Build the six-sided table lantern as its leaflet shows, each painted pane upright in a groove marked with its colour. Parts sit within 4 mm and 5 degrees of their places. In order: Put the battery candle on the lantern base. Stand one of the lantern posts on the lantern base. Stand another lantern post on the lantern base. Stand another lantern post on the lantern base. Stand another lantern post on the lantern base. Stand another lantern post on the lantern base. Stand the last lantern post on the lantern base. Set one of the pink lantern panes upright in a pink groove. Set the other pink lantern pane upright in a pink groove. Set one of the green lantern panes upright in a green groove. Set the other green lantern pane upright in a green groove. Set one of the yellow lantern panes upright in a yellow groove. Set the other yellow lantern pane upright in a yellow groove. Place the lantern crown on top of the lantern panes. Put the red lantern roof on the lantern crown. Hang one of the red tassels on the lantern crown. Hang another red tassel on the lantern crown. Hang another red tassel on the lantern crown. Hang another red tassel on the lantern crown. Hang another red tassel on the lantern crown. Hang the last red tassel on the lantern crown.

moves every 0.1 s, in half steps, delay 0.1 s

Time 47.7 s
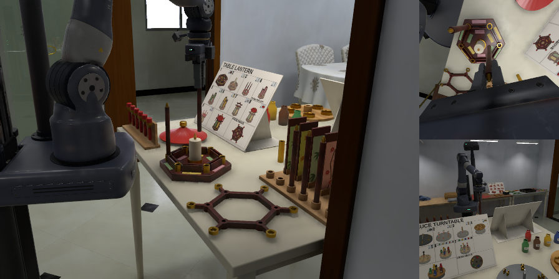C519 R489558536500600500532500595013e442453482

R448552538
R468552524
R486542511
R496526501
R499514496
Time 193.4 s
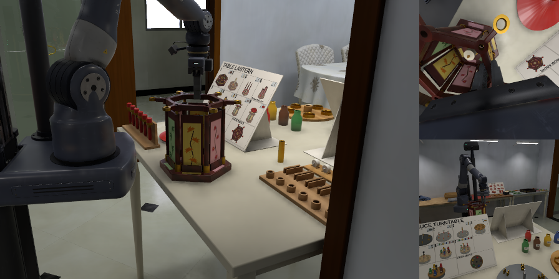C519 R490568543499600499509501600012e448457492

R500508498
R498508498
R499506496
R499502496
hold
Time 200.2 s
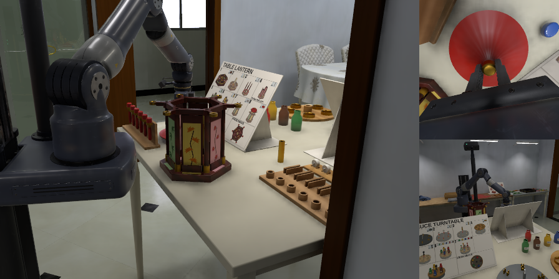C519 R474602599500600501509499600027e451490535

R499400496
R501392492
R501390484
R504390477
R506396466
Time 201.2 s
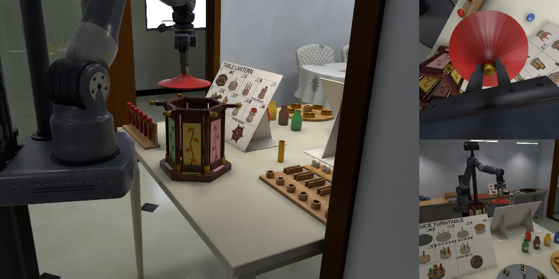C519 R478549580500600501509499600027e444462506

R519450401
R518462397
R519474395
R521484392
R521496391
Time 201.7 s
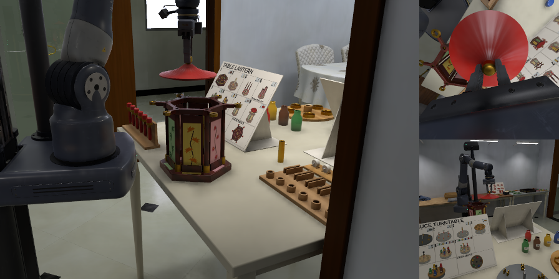C519 R483540552500600501509499600027e439453485

R519508393
R518520399
R518530407
R514536430
R509538458
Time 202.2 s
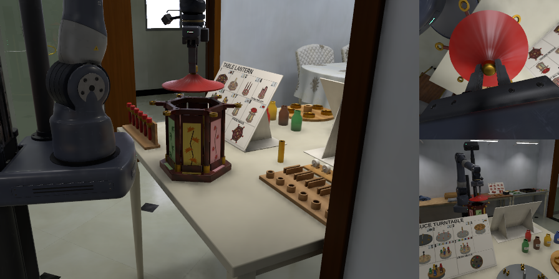C519 R488546527500600501509499600027e434450473

R505534481
R501524494
R500512498
hold
hold
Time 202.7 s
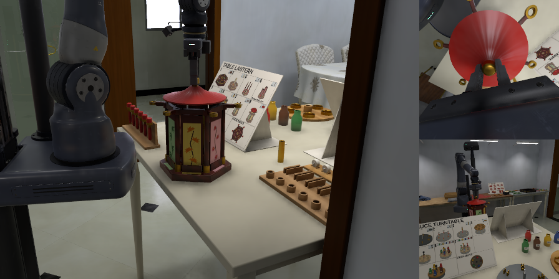C519 R488552525500600501509499600027e435451474

hold
R500500498
R500504498
R500508498
R500508498
R500506498
R500506498
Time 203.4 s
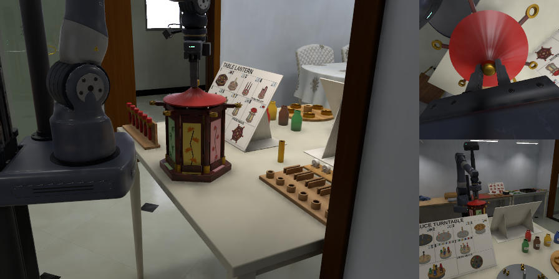C519 R488554525500600501509499600027e436451475

R500506498
R500506498
R500504498
R500502498
R500500498498500500500
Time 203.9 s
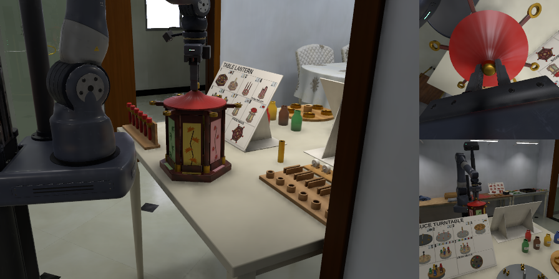C519 R488556525500600501509499600027e437451475

hold
hold
hold
R499502496498500500519
hold
R500500498
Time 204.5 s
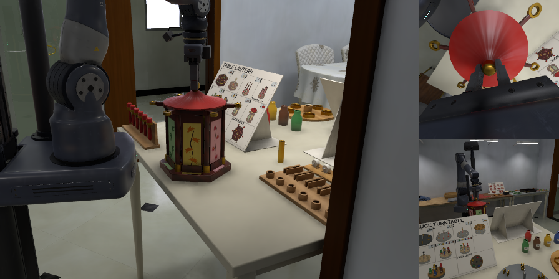C519 R488556525500600501509499600028e437451475

hold
hold
hold
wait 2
R500490498
R500476498
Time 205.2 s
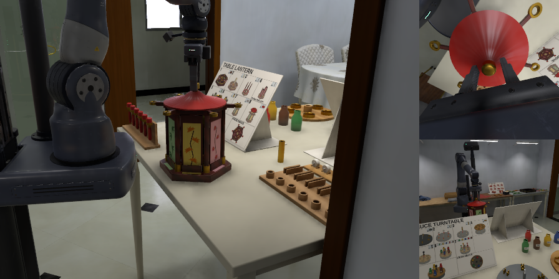C519 R488555525500600500509500600046e437451475

R498462498
R494458503502502500500
R485466517502508500500
R471480530500514500497
R458500546500522500500
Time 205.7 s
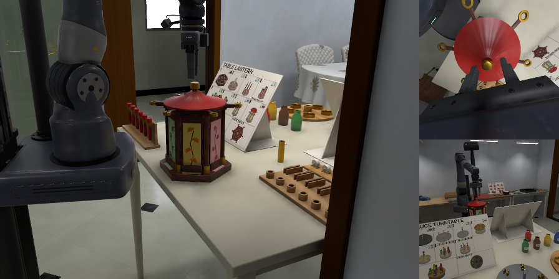C519 R485546529500600500514500599043e433450473

R448518560500528500500
R441532568500532500500
R441540568500532500496
R441544566502532502500
R441548566502532502500
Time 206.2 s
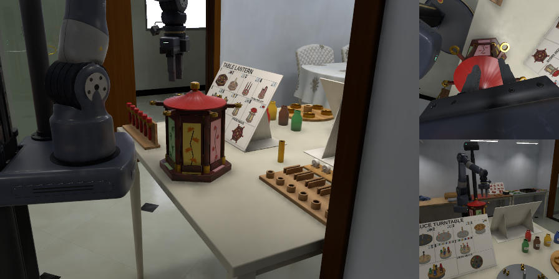C519 R471554545501600499539500592039e434451480

R442550563502530500500
R443554565502530500500
R446556561502530502500
R448560558502528502500
R451560556502526500500
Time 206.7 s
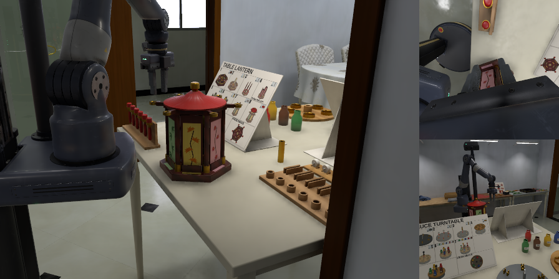C519 R454570564501600500566500575039e435458500

R454560551500524500500
R466552539500520502500
R476544527502514502500
R486532515502508500500
R493522505
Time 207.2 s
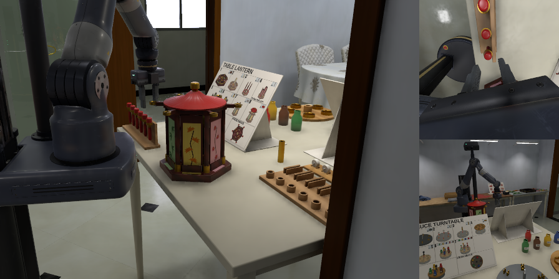C519 R446584574501600499577500564039e434465514

R498510500
hold
hold
R500508498
R499522496
R501538494
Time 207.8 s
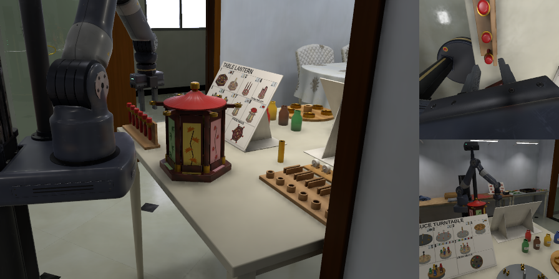C519 R445587574501600500577500563039e434467516

R501546494
R501538496
R502522498500500502500
R500510498
R500502498
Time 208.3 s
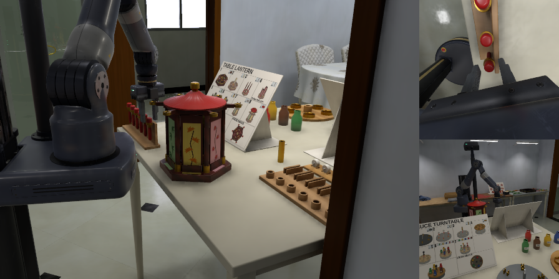C519 R445596573500600500577500564039e435471521

hold
R500498498500500500471
hold
hold
hold
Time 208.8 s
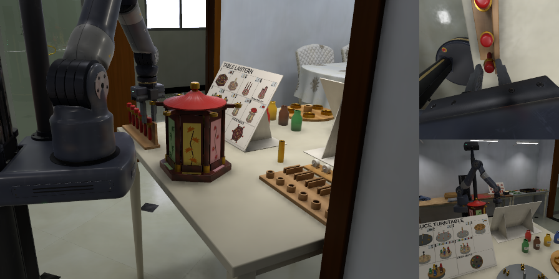C519 R445596573500600499577501564020e436471521

hold
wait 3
R502486498
R502472498
R500460498
R500450498
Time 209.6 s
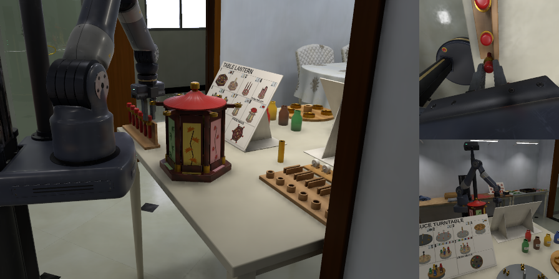C519 R445593573500600500577501564018e435469519

R500446498
R500444498
R500442498
R503438493
R509424484
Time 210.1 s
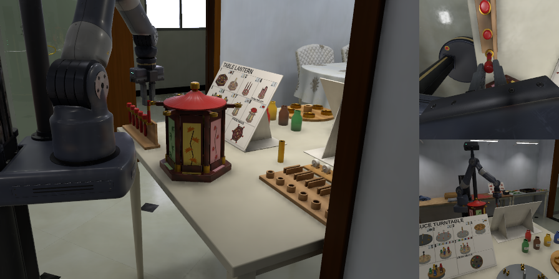C519 R445577573500600500577500564018e433462509

R518410474
R529408458
R537414446
R544422439
R549428432
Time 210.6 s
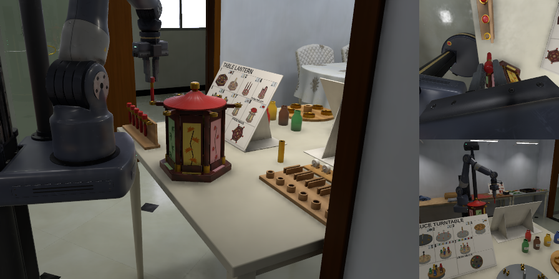C519 R453554563499600500577500563018e432454489

R551436426
R555442423
R557448421
R560454418
R562460414
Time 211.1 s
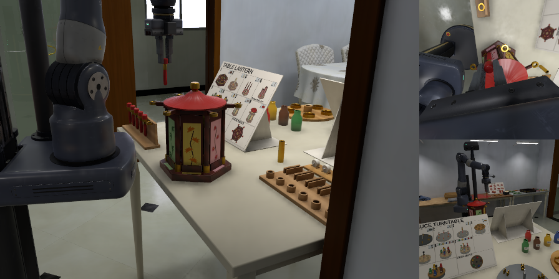C519 R467538543499600500577500564018e429450471

R562466414500500500500
R562472414
R565476411
R565484411
R565492411
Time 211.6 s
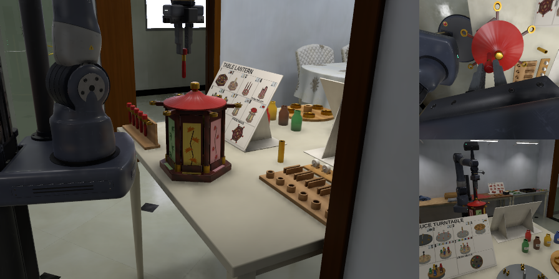C519 R482530522499600501577500563018e425449464

R565506411
R565520413
R554538427
R541554444
R524564467
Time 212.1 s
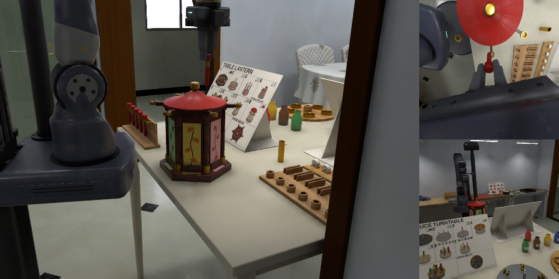C519 R499533500499600501577500563018e427449464

R512564486
R503548495
R502530498
R500514498
hold
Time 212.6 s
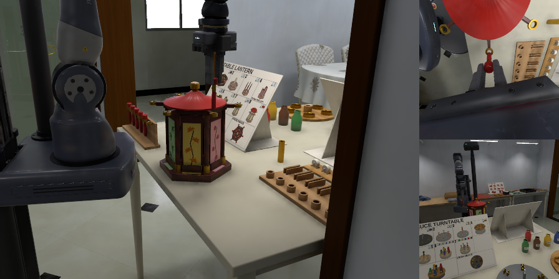C519 R502547496499600500577501564018e433450467

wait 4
R500500500
hold
hold
hold
R498502500
R498506500
R500510500
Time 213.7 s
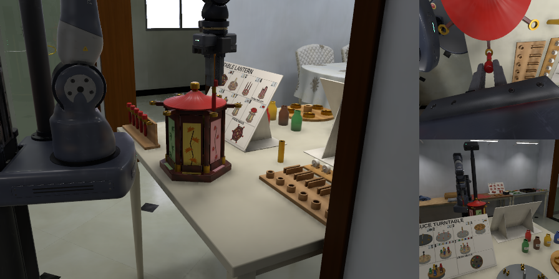C519 R502548496499600500577500564018e433450467

R500514500
R500520498
R500526498
R500532498
R500536500
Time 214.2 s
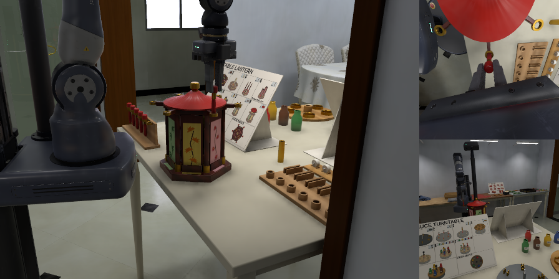C519 R502553496499600500577501563018e437450468

R500538500
R500538498
R500534498
R500526498
R498518498
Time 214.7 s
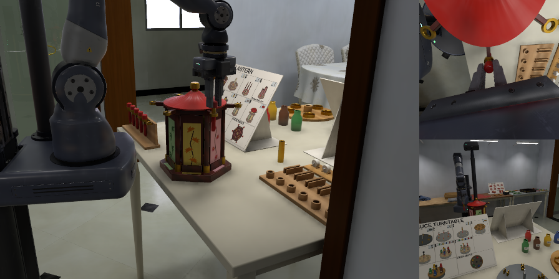C519 R502563496499600500577501563018e442451471

R498512498
R500506500
hold
hold
hold
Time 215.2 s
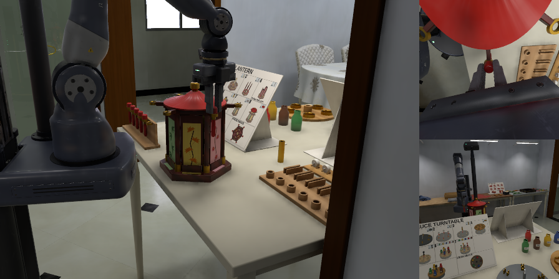C519 R502566496499600500577501564018e443452471

R500498498502500500516
hold
hold
hold
hold
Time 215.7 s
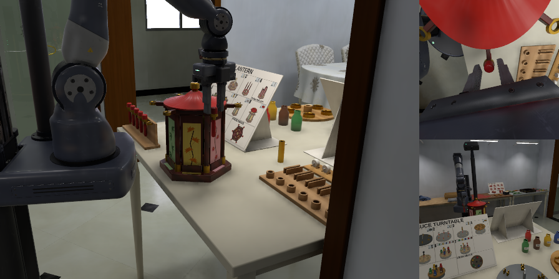C519 R502566496499600501577500563034e443452471

hold
R500488498
R498474498
R494450503
R492432510
R480428526
R465436545
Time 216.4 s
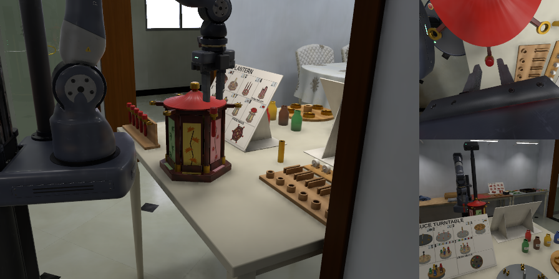C519 R501554498499600501577500563034e434450468

R453454565
R445472577
R440488584
R438500586500500500503
R438510586
